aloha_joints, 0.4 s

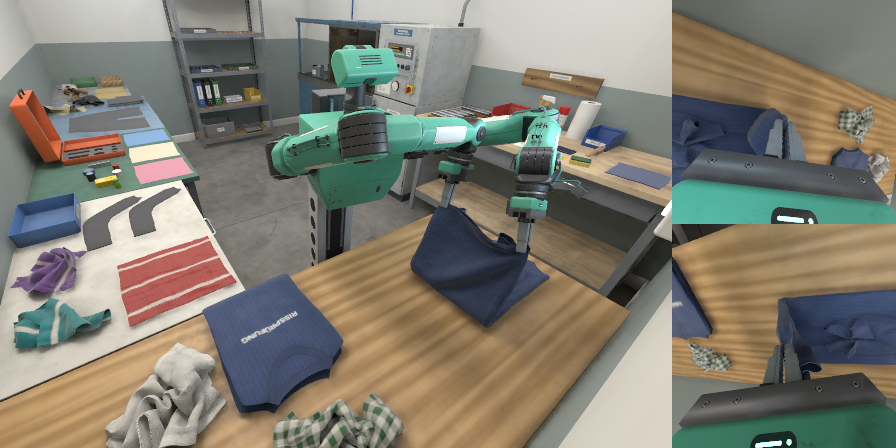R joints 117 -10 -92 96 -71 96 -89, 391 157 1091, 18 -22 -96, -19 95 -26, 4. L joints 114 51 -103 109 92 -64 76, 628 198 1090, 43 -25 -87, 19 -92 36, 6. Torso joints 600. Base. Camera 973 -464 1555, -74 34 -58, 39 92 3
[1.990, 0.883, -1.802, 1.907, 1.600, -1.116, 1.319, 0.05, 2.046, -0.174, -1.598, 1.671, -1.236, 1.684, -1.554, 0.04, 0.600, 0.000, 0.000, 0.000]

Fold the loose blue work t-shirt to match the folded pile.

[1.997, 0.916, -1.789, 1.910, 1.616, -1.126, 1.300, 0.00, 2.062, -0.208, -1.586, 1.628, -1.227, 1.707, -1.561, 0.00, 0.600, 0.000, 0.000, 0.000]
